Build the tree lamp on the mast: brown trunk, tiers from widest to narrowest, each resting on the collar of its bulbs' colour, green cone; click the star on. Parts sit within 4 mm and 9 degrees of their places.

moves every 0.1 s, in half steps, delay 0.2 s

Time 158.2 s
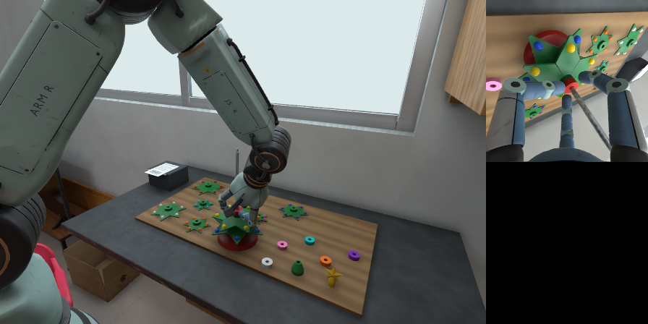C521 R497592399475585546458447574030t500488632i525514646m475514647e461474346

R481486460500496500500
R472488471500494500500
R457492486498492501500
R442494501498490501500
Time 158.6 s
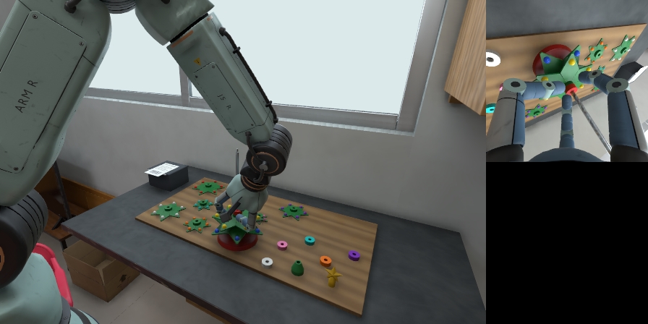C521 R494590391474585546456447573030t500488632i525514646m475514647e457470342

R425496524500486500500
R413500546500484500500
R415504565498484501500
R422506575498482501500
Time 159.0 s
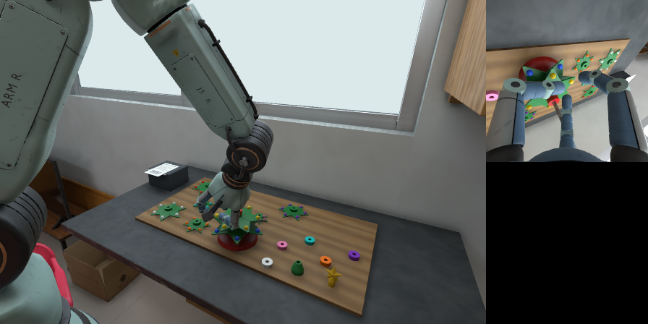C521 R481589393470585543450447569030t500488632i525514646m475514647e449467343

R432508584500482500500
R440510592500482500500
R449510598501482502500
R459512601501484502500
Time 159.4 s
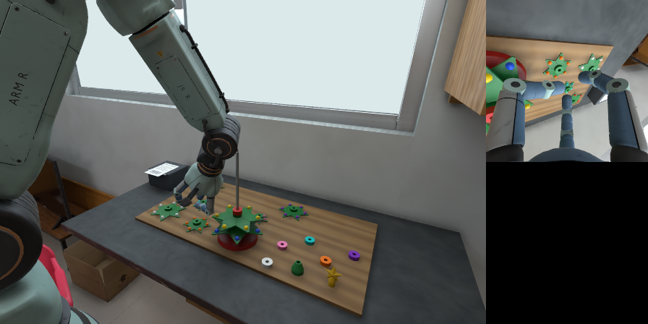C521 R464590410465586538442449563030t500488632i525514646m475514647e446469351

R470514602500484500500
R479516607502484499500
R490518611502484499500
R500518611502484499500
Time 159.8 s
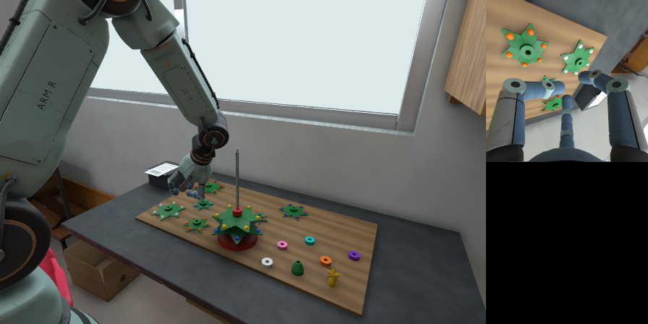C521 R455593432460586532434449555030t500488632i525514646m475514647e448476365

R512520608503486501500
R522522606501486502500
R534522603500488500500
R541522600502490499500
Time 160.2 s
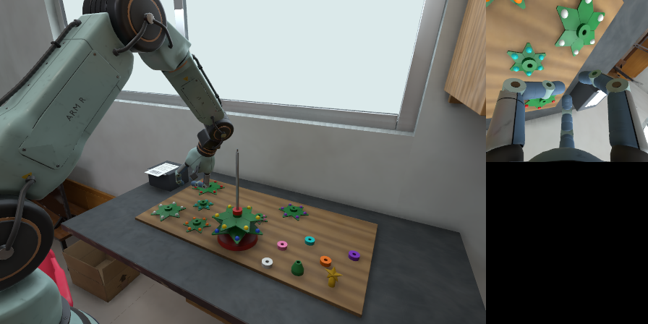C521 R456597455457586528428448546030t500488632i525514646m475514647e452490380

R545522589502492499500
R544520572502494499500
R538516553502496499500
R526510535503498501500
